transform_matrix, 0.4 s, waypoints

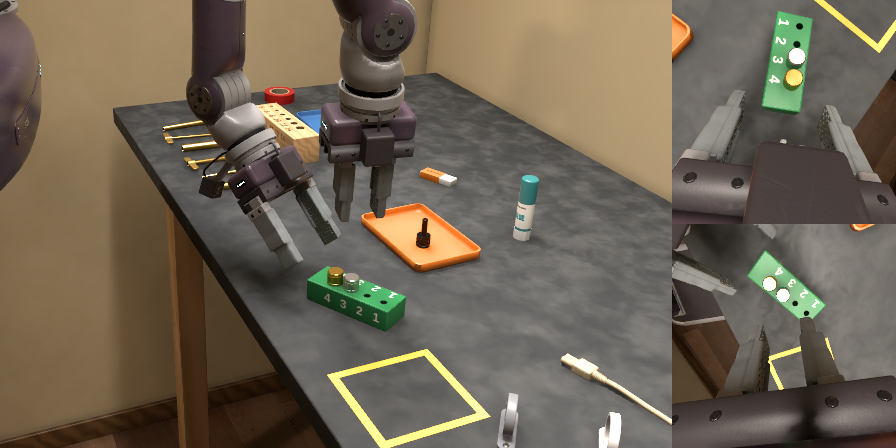R 493 -22 156, 1 12 -99, 100 2 1, 32. L 453 55 66, 44 -50 -75, -75 -66 0, 72. Camera 235 -860 583, 23 86 -46, 97 -24 4
right matrix: -0.026 1.000 0.008 0.493 0.992 0.025 0.124 -0.022 0.124 0.011 -0.992 0.156; gripper: 0.032
left matrix: 0.491 -0.754 0.437 0.453 -0.562 -0.657 -0.502 0.055 0.665 0.000 -0.747 0.066; gripper: 0.072

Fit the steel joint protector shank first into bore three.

right matrix: -0.026 1.000 0.005 0.493 0.992 0.026 0.123 -0.023 0.122 0.008 -0.992 0.174
left matrix: 0.492 -0.755 0.434 0.430 -0.562 -0.656 -0.504 0.079 0.665 0.004 -0.747 0.127
